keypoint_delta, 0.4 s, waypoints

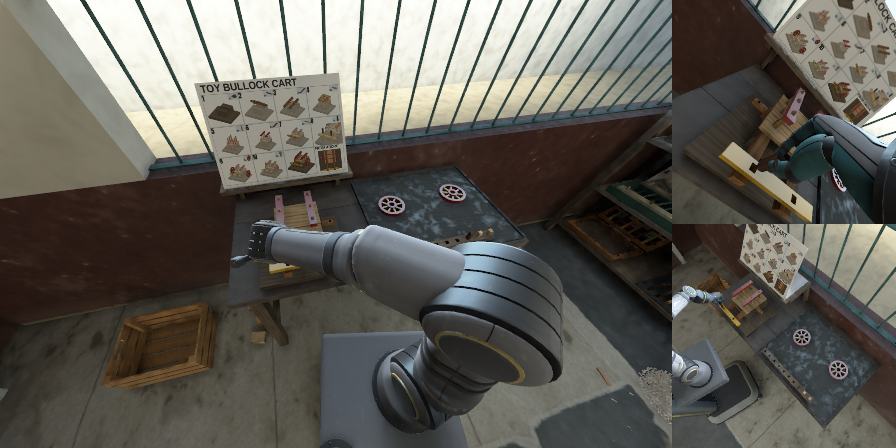R -138 500 330, 2 100 0, -13 0 99, 2, tips 14 29 104, 14 48 106, 5 38 53. Base. Camera 1447, 0 76 65, 100 0 0

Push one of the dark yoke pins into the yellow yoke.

R499509504498500502499500493t502515495i502486494m500500500 B500500500
